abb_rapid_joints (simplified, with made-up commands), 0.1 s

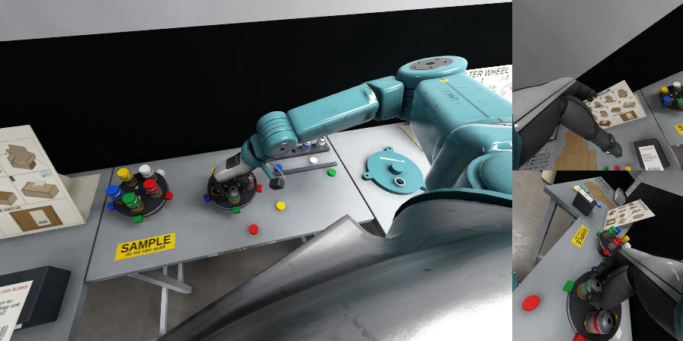R joints 78 56 -100 126 56 -42 22, 373 -127 118, 0 0 -100, 53 85 -1, 24, tips 13 26 124, 24 64 126, 7 65 125. L joints 108 58 -49 97 80 -112 33, 447 351 529, 0 0 -100, -100 0 0, 96, tips 15 12 123, 21 -106 124, 4 -106 125. Torso joints 393. Base. Head -31 54. Camera 105 -38 590, 50 -31 -81, -52 -85 0
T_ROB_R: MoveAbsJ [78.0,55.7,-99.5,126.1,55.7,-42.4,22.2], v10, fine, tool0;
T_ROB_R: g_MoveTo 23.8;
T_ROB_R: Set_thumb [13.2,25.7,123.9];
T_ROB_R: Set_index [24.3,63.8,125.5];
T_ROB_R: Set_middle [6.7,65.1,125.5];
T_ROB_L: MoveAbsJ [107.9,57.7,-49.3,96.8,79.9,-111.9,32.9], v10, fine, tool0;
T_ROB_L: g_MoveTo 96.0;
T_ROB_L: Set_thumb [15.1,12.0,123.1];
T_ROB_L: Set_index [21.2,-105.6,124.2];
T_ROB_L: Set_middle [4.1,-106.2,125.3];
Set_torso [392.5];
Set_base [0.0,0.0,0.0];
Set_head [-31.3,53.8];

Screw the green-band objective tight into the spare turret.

T_ROB_R: MoveAbsJ [64.8,53.6,-88.2,133.3,32.9,-62.5,54.8], v600, fine, tool0;
T_ROB_R: g_MoveTo 9.2;
T_ROB_R: Set_thumb [18.3,44.6,118.0];
T_ROB_R: Set_index [22.1,52.6,122.5];
T_ROB_R: Set_middle [6.1,53.6,121.1];
T_ROB_L: MoveAbsJ [108.0,57.7,-49.3,96.9,79.9,-112.0,33.0], v10, fine, tool0;
Set_base [-0.3,-0.1,0.0];
Set_head [-31.1,53.8];
